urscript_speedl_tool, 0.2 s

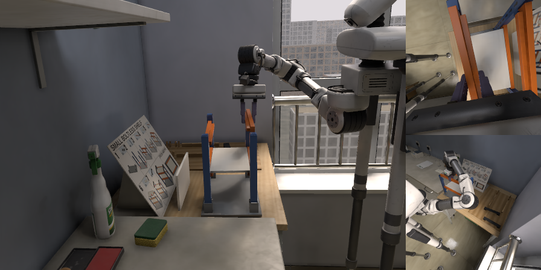R 144 290 1134, -5 98 -20, -100 -3 7, 24. Base. Camera 579, -1 28 96, 100 5 0

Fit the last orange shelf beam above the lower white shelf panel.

speedl(in_tool([-0.013, -0.002, 0.070, 0.00, 0.00, 0.00]), a=5)
rq_move(222)
set_base([0.000, 0.000, 0.00])
